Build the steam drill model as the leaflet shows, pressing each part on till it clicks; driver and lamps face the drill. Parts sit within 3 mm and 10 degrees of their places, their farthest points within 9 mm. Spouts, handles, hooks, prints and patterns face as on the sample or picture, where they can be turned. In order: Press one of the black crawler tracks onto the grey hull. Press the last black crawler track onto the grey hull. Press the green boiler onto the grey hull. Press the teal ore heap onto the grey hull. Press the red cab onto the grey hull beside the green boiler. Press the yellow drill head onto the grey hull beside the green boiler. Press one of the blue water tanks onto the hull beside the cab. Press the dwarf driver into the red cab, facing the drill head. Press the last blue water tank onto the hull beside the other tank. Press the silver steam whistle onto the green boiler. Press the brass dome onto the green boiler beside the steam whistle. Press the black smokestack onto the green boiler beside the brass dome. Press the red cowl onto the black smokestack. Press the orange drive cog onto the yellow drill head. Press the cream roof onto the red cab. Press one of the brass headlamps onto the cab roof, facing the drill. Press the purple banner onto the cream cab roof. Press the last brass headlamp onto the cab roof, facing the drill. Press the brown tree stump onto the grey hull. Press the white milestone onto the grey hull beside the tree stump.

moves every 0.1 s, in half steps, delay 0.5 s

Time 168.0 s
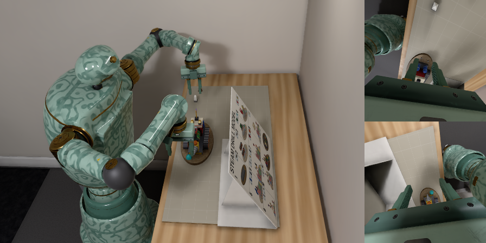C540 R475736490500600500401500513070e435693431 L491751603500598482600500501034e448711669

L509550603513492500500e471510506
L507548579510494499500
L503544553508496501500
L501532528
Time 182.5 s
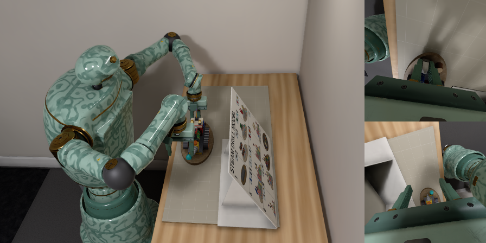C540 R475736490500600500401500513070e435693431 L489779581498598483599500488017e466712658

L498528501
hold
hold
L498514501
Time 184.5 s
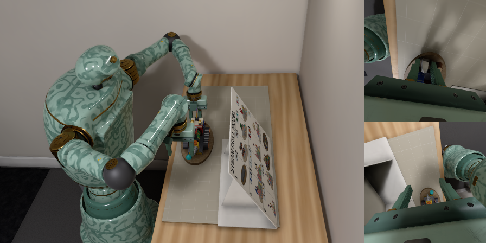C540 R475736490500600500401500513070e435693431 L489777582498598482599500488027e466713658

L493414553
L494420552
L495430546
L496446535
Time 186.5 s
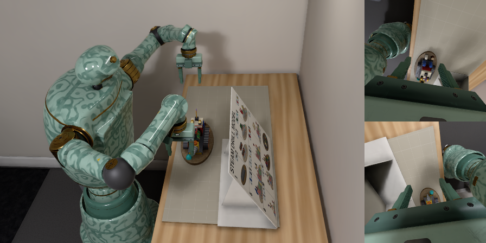C540 R475736490500600500401500513070e435693431 L487736602498599483599500488070e450708668

done
